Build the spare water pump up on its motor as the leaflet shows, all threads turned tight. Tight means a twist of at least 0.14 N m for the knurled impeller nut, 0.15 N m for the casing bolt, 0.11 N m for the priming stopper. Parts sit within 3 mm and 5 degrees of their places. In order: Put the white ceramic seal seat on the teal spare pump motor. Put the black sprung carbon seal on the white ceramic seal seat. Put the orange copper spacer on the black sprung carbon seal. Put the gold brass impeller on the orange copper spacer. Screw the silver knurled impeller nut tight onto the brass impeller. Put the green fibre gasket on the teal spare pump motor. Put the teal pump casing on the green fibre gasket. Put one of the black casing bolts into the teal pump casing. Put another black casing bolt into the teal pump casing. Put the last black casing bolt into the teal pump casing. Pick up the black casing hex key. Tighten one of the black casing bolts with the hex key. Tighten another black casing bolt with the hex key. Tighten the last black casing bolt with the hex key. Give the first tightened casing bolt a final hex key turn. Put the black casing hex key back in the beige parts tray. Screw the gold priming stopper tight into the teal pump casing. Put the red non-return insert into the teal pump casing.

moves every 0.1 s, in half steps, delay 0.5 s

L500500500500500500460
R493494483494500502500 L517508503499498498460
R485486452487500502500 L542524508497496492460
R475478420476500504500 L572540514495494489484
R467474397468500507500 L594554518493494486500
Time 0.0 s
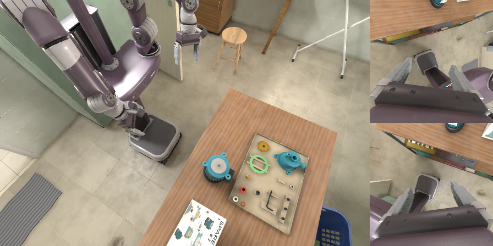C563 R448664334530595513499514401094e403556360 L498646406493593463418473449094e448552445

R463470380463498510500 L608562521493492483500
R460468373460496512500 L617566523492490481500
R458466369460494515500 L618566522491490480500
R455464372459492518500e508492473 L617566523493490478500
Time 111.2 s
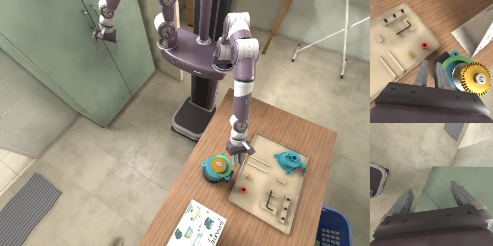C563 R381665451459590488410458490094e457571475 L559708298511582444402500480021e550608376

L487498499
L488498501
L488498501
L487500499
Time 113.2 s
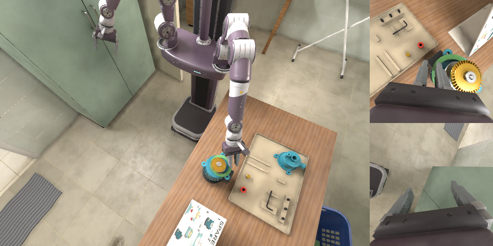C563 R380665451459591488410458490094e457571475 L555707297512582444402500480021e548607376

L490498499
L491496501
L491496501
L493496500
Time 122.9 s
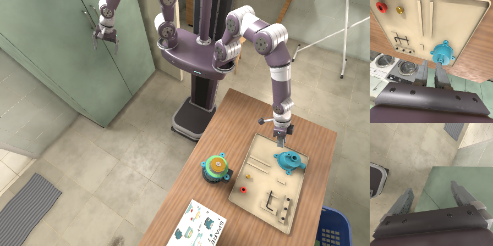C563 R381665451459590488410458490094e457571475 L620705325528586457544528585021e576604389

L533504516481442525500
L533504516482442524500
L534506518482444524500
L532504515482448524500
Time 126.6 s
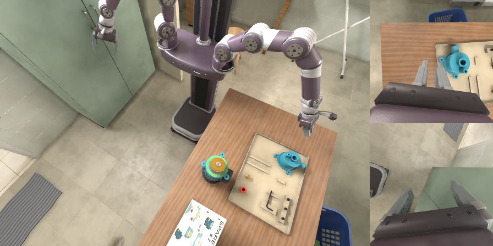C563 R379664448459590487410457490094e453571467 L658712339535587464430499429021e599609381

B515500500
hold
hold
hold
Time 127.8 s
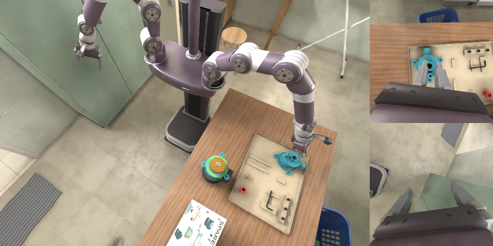C563 R364665421459591488410458490094e441571445 L644713313535587465430500429021e587609359

L500528500
L498514501499500498500
L498504501
hold
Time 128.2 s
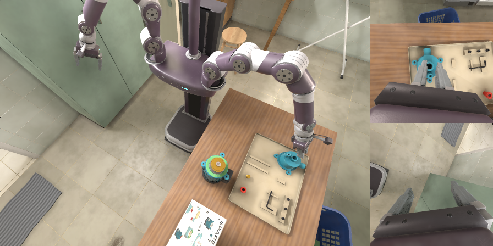C563 R364665422459590488410458490094e441571445 L644716313535587465430500429050e587612359

hold
hold
hold
hold
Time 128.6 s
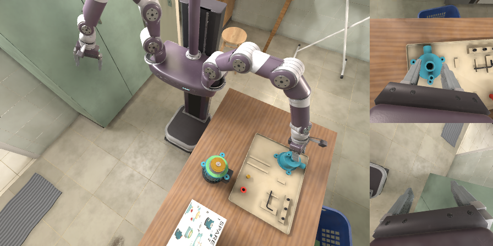C563 R364665421459590488410458490094e441571445 L644721313536586465430500429050e587617359

L497496502
hold
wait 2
L499516498
L502534496
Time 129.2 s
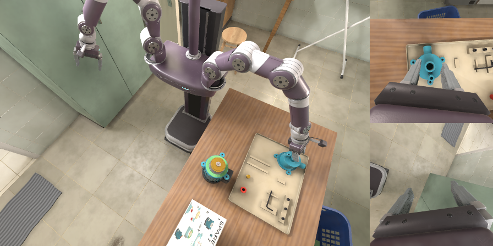C563 R364665421459590488410458490094e441571445 L644721313536586465430500429050e587617359

L502540496
L502534499
L500524500
L498520501
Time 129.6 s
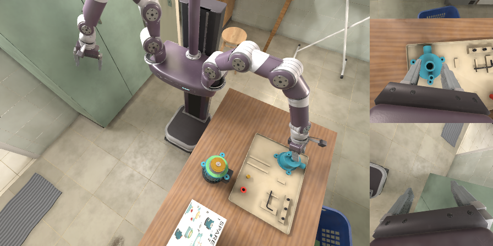C563 R364665422459590488410458490094e441571445 L644723313536587465430500429050e587618359

L498514501
L498512501
hold
hold
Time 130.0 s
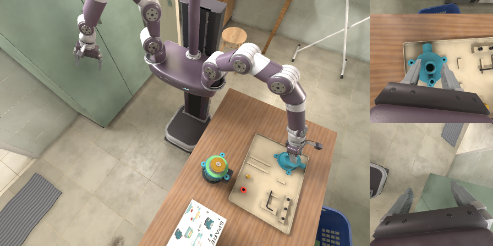C563 R364665421459590488410458490094e441571445 L644730312535587465430500429050e588625358

hold
L500498500500500500460
L500498500500500500460
L498498501500500500460
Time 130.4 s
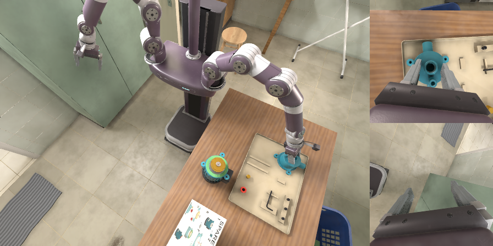C563 R364665421459590488410458490094e441571445 L644733312536587465430500429050e588628358

L497498502500500500490
L497498502500500500490
L497498502500500500490
hold
hold
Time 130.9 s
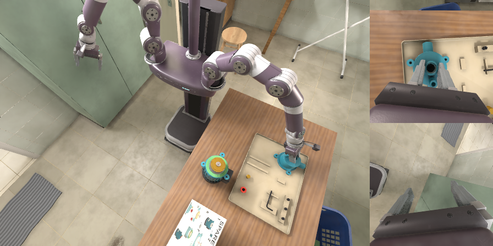C563 R364665421459590488410458490094e441571445 L644732312536586465430500429033e588628358

L498496501
L498486501
L498474501
L498456501
L497442499499502498500
L482424498499510498500
L464416493499522498500
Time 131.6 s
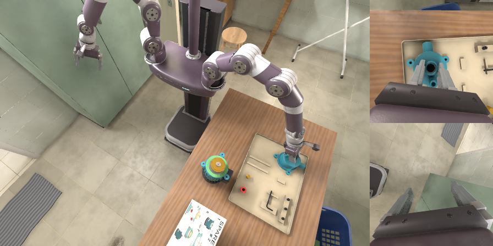C563 R364665421459590488410458490094e441571445 L644732312535587465430500429033e588627358

L439412488498536497500
L417412488498546497500
L406410486499552498500
L401410485497556499500
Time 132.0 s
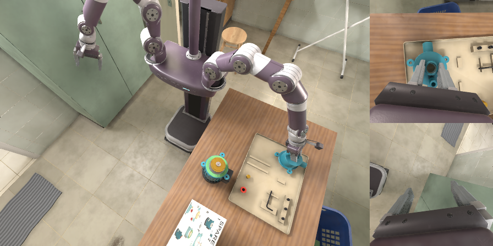C563 R364665421459590488410458490094e441571445 L641721312533587464427500432033e587618358

L402416487497558499500
L400422488499560498500
L393426488499560498500
L387432487497560499500
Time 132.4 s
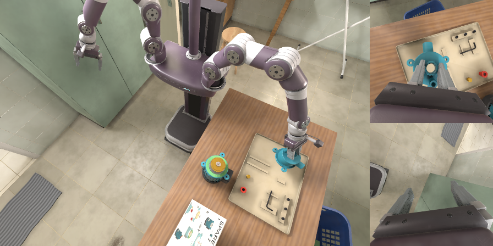C563 R364665421459590488410458490094e441571445 L627707310522587456410500456033e578604364

L383436487497558499500
L380440489497558499500
L375446490497556499500
L376452492498552501500
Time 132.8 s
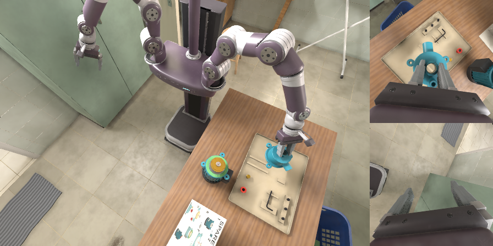C563 R364665421459590488410458490094e441571445 L603691307499587451400500502033e567592368

L383458492498546501500
L396462493498542501500
L413470496498534501500
L434474499497526499500
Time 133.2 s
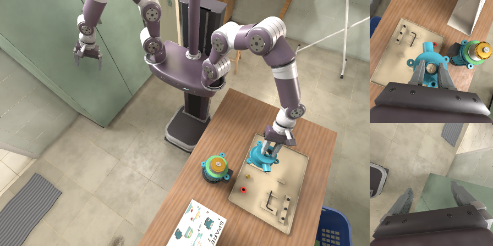C563 R364665421459590488410458490094e441571445 L578681304480587455409500541033e557585371

L450478497498518501500
L463482498498512501500
L478486500498508501500
hold
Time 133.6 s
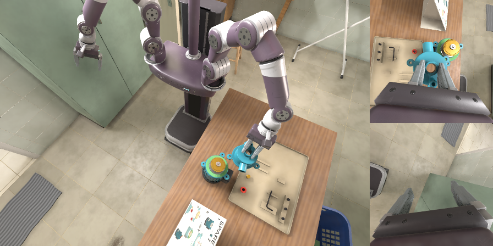C563 R364665421459590488410458490094e441571445 L560677303469587462422499562033e550582371

hold
hold
hold
hold
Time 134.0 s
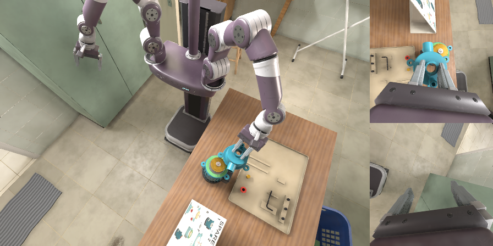C563 R364665421459590488410458490094e441571445 L551675302465587465429499570033e547581371

L501492504
L501492504498500501500
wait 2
L476492497
L451492487497500499500
L428492479
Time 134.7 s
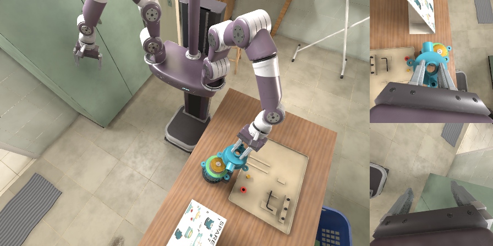C563 R364665421459590488410458490094e441571445 L551675302465587465429499570033e547581371

L421496476
L437514482500498500500
L463530491
L484536498
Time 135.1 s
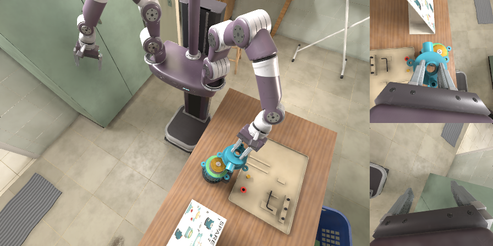C563 R364665421459590488410458490094e441571445 L547675300465587464429500570033e545581371

L498532501498500501500
Re500498500 L502526503e502522489
L503520505
L501512504
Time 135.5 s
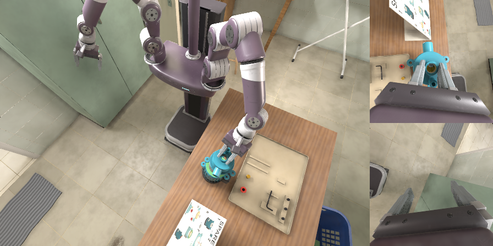C563 R364665421459591488410458490094e441571445 L534679296466587464428501570033e541583367

L499508506
L501504504
L502504503
L502504503
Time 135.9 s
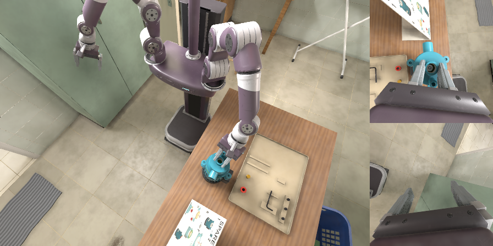C563 R364665421459590488410458490094e441571445 L534686295466587464428501570033e541587364

L501504504
L501502504
L501500504
hold
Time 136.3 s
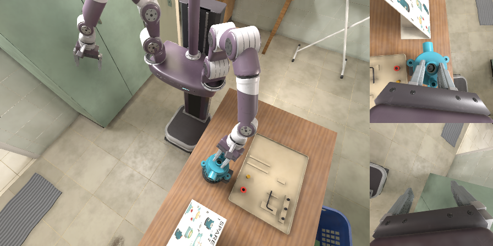C563 R364665421459591488410458490094e441570445 L534689296466587464428501570033e541588363

hold
hold
L499500503499500498513
hold
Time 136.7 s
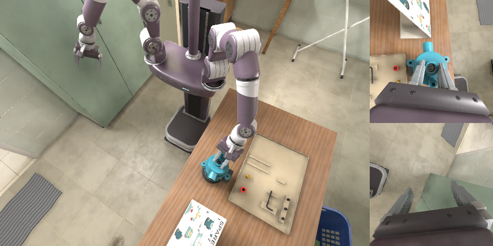C563 R364665421459590488410458490094e441570445 L534691295466587464428501570033e542589362

hold
hold
hold
hold
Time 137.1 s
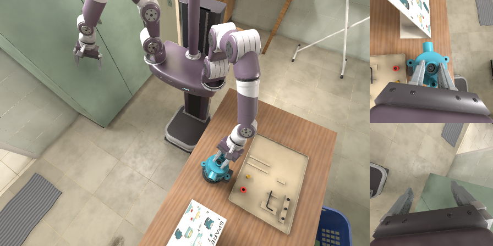C563 R364665421459590488410458490094e441570445 L534691296466587464428501569045e542589362

L500492500
L499482503
L502468503
L504456502
L524452503503496501500
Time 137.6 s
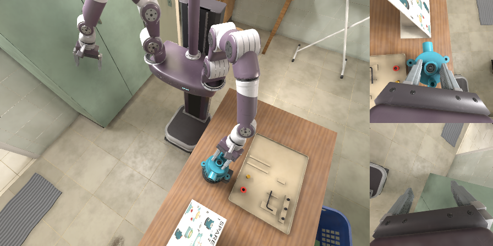C563 R364665421459590488410458490094e441570445 L534691296466587463428501569046e542590362

L557456505503486501500
L591466506504472499500
L617478508506460498500
L632488510506456498500
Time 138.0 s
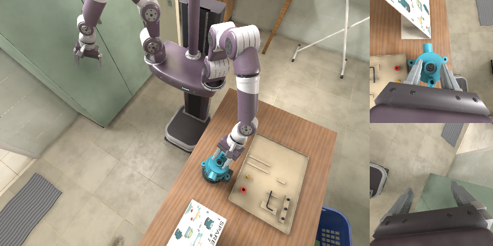C563 R364665421459590488410458490094e441570445 L534685296466587463428501569046e541586365

L638494511504460499500
L636498512504468499500
L636498512504472499500
L638500511503472498500
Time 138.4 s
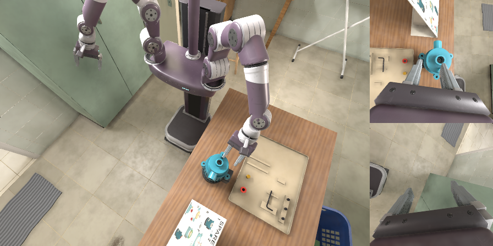C563 R364665421459591488410458490094e441571445 L554678297474588460415499552046e545583369

L638500511505472497500
L636506512505470497500
L636516512505464497500
L632530513506460498500
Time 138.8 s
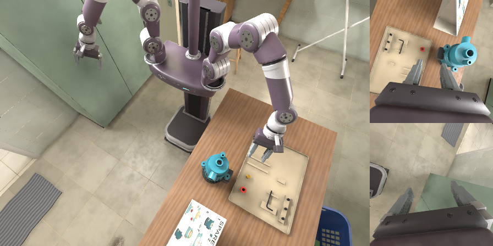C563 R364665421459591488410458490094e441571445 L582677300483589457405497531046e556584369

L629544512506458498500
L622560512505458497500
L616574511505458497500
L603584510503460498500
